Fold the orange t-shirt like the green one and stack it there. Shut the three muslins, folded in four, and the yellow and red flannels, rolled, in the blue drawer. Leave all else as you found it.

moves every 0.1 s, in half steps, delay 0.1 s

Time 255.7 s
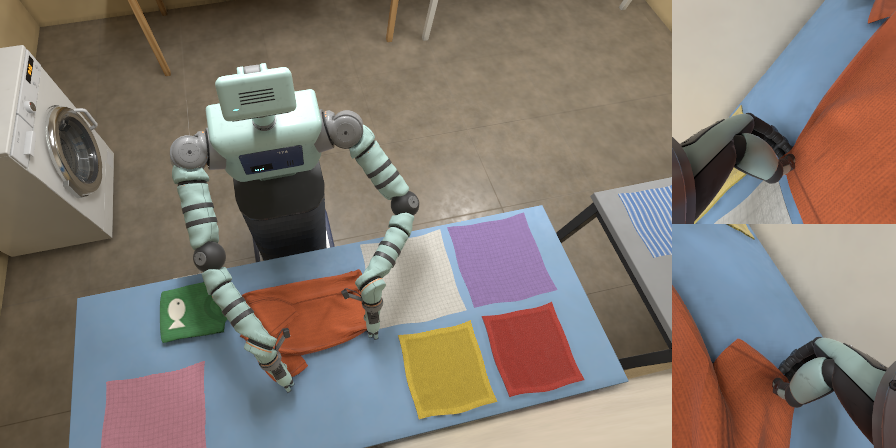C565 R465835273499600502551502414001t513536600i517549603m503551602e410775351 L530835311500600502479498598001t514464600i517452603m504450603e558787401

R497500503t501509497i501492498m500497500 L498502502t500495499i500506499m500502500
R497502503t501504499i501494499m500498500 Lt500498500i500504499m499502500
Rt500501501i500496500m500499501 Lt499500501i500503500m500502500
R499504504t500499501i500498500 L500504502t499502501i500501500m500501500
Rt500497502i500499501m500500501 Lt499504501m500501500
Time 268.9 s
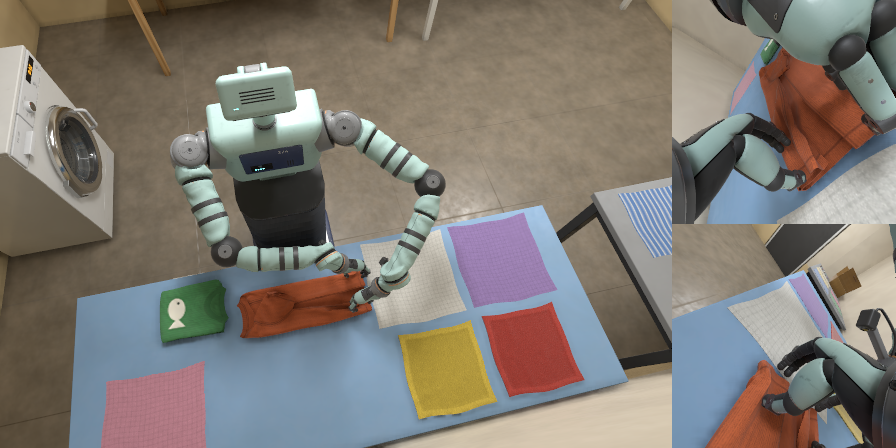C565 R519830355502599486599500515037t513515604i518564605m503564605e423775355 L525830330505599487594500535037t513485605i518435606m503435606e572761404

R498518502500500500500 L497520503
R498510502
L498500502
Li500501500
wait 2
Lm500501499
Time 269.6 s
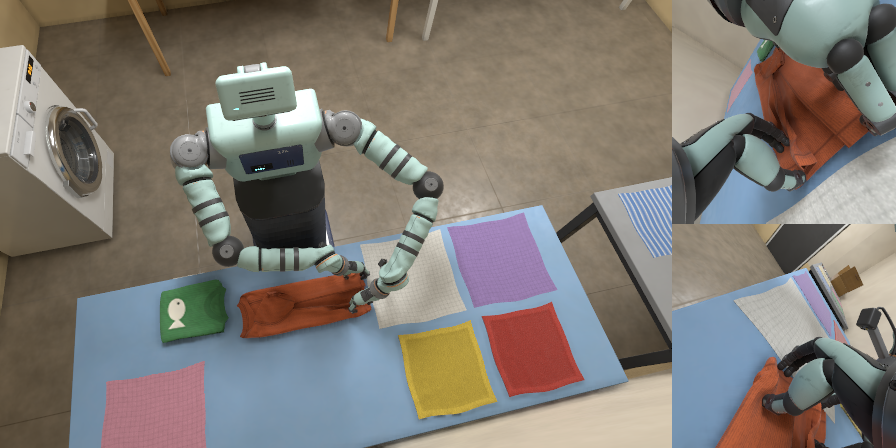C565 R519833355502599486599500515037t513515604i518564605m503564605e423777356 L524833330505599487594500535037t513486605i518436606m503436605e571763404

Li500500499
L496498501
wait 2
Li499500500
hold
R498498502
R498502502 L498500502i500500501
R498504502 L498502502
R498504500 L498502502m500499501
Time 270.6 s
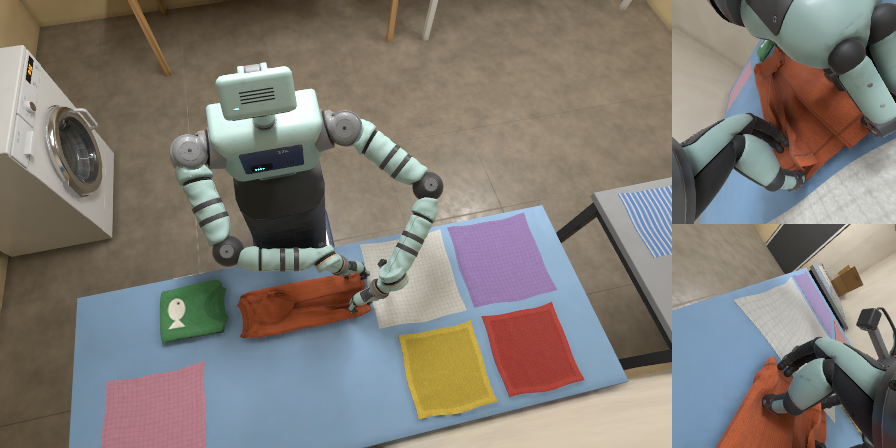C565 R519834355502599486599500515037t513515604i518564605m503564605e423777357 L524834330505599487594500535036t513486605i517436605m503437605e571763403

hold
L500504500
R496504499 Li501499500
Rt501500501
Li501498500
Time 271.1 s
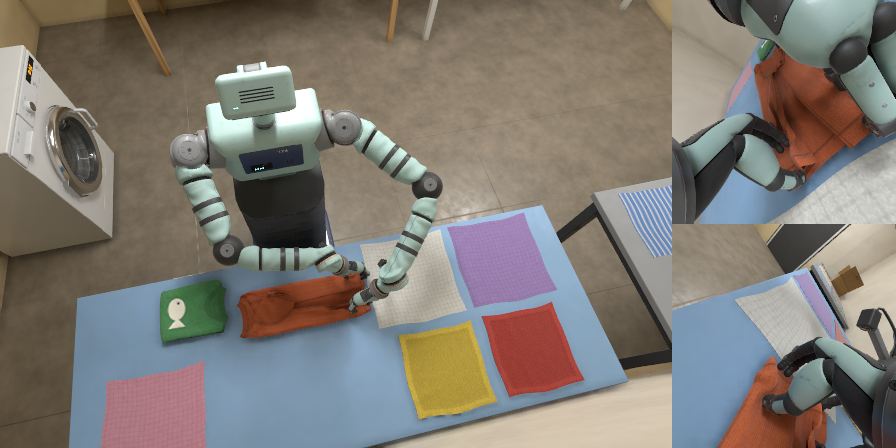C565 R519834355502599486599501515037t512515605i518564605m503564605e423777357 L524834329505599487593500535036t513486605i518437605m503436605e571763403

Rt501499501
Rt501505500i500496500m500498500 Lt500495500i500502500m500501500
Rt502516497i500489498m500494499 Lt501486498i500509499m500505499
Rt503525493i499483496m500491498 Lt502477494i500515497m500508498
R498502500m500492498 Lt502478494i500516497m500509498
R500502500t502514496m500494499 L500504502t502483494i500513496m500508498
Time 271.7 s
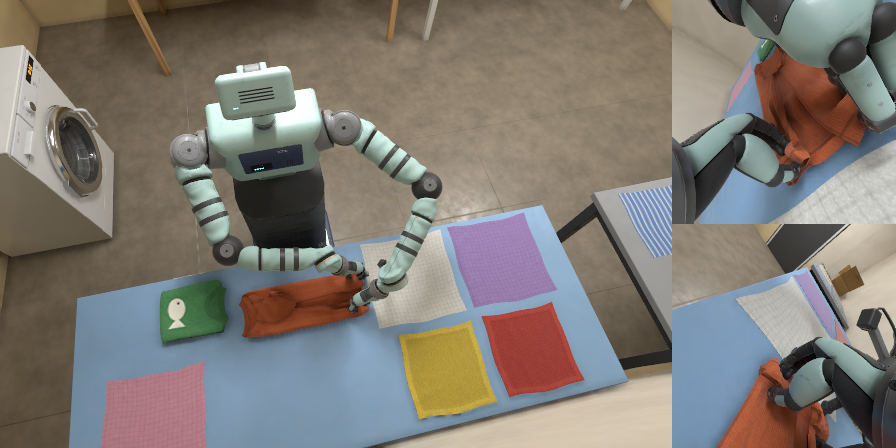C565 R518834355502599486599501515008t513533601i517551603m503556604e423777357 L524834329505599487594500535010t514468601i518447603m503444604e571764403

Rt500502500i500498500 Lt500495499i500506499m500504500
R498500502t500498502i500500501m500499501 Lt499502501i500503500
R498502502t500497502 L500502502t499504502i500501501m500500501
R498504500t500496502i500501501 Lt499505502i500500501
Rt500495502 L500504502t499504502m500500501
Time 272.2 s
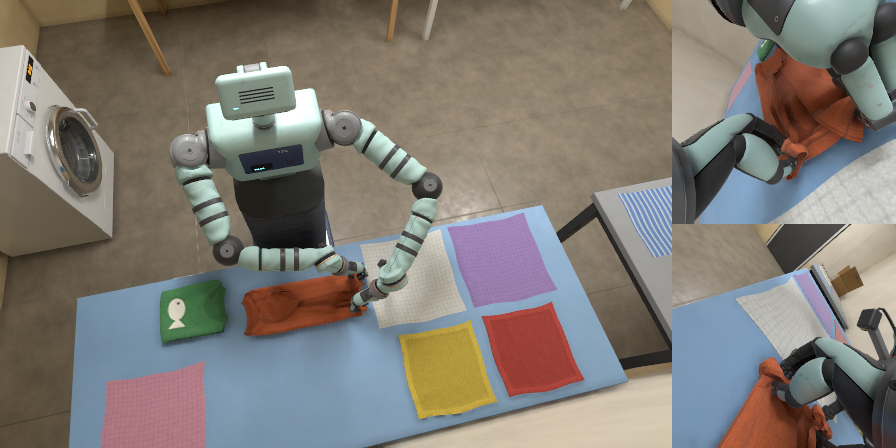C565 R519834355502599486599500515008t513533602i517552604m503554604e423778357 L524834329505599487593500535008t513469602i518449604m503447604e571763403

L500506502t500504502i500499501
Rt500494502m500500501 Lt500503501
Ri501501501 Lt500502501i500498501
Rt500492502i501502501m500501501 Lt500504501i500496501m500498501
Rt500490502i501503500m500502500 Lt500505501i500495501m500496501
Ri500503500m500503500 Lt500505500i500494501
Rt501489502i500503500m500503500 L500504500t500505500i501494501m500496500
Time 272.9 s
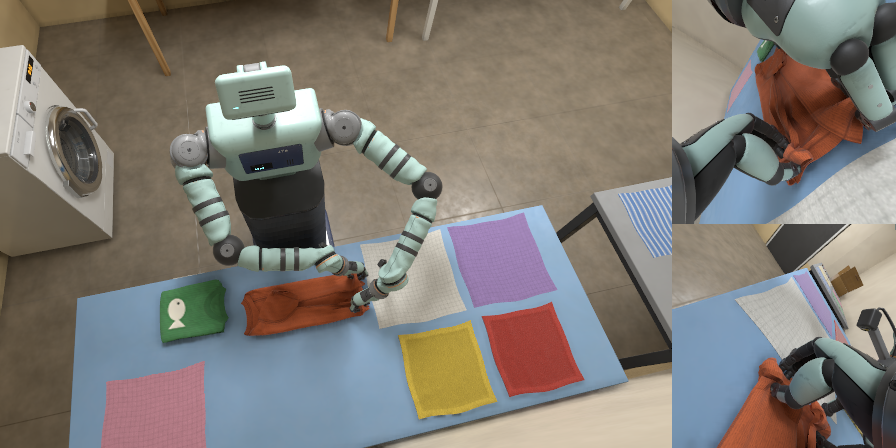C565 R519834355502599486599500515014t512529603i518556605m503556605e423778357 L524834330505599487593500536016t513476604i517448604m503445605e571764403

Rt501489502 Lt500504500i501493501m500496500
Rt501497502i500499500m500499500 Lt500499500i501496501m500499500
Rt502506499i500493498m500496499 Lt501491498i500501500m500503500
Rt503516495i499487496m500493497 L498506502t502481495i499508498m500506499
R496506499t503521492i499485495m500491497 Lt503473490i499514496m500509498
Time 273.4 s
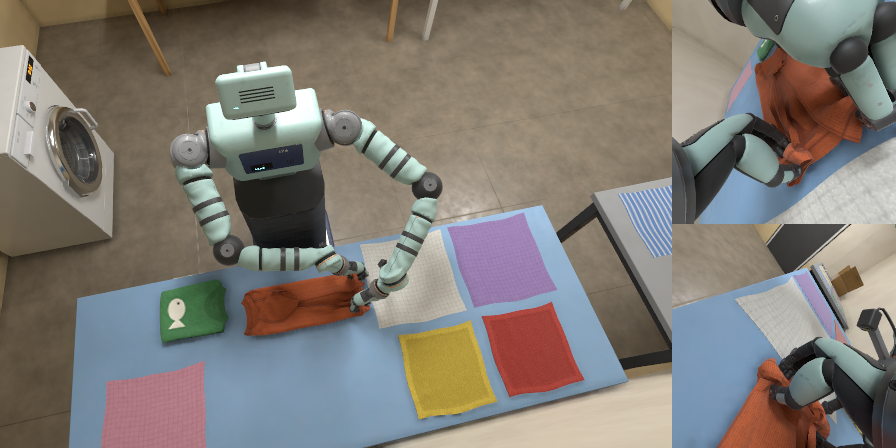C565 R518834355502599486599500515009t512531602i518551604m503554604e423778357 L524834329505599487593500535011t513471603i517448604m503446604e571764403

Rt504523489i499485494m501491497 L500504502t503475488i499516494m501509497
Rt504521490i499485494 Lt503478489i500515494m501508497
Rt504521489i500484493m501493497 Lt503477488i500516494m501508497
Rt504522489i500483493m500492497 L500506500i500517493m500508497
Lt502476488m500508497
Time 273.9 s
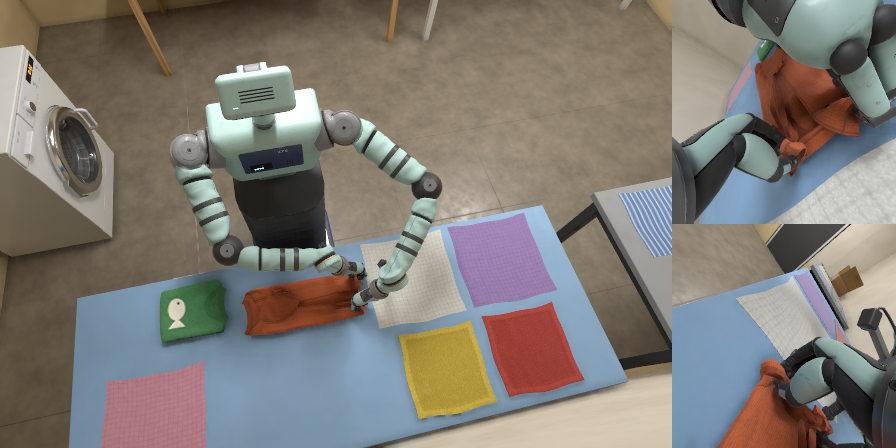C565 R518834355502599486599500515003t512535601i518551604m504551604e423778357 L524834329505599487593500536003t514466602i518451603m504451604e571764403

Rm500491497 Lt502477489i499516494
Rt504523488i499482492 Lt503475487i500518493m500509496
Ri499481492
R498504500502500500500m500490496
Lt504474486i503518492
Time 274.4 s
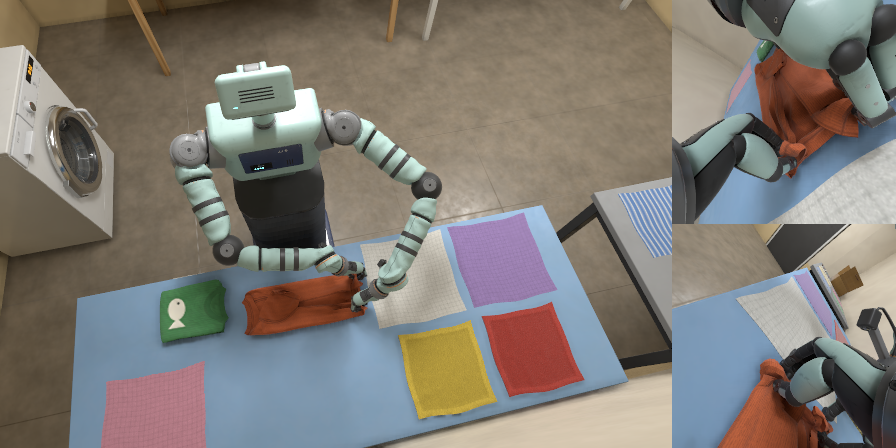C565 R518834355502599486599500515002t513535602i523548604m504551605e423778357 L524834330505599487594500535002t512466603i513451604m503452604e571764403

Rt504524487i494484493 Lm501509497
Rt504525487m501488495 L500504500i502519492
Lt503473486
Ri496483492 L499506504m500509496
Ri497482492 Lt503472485i499519491
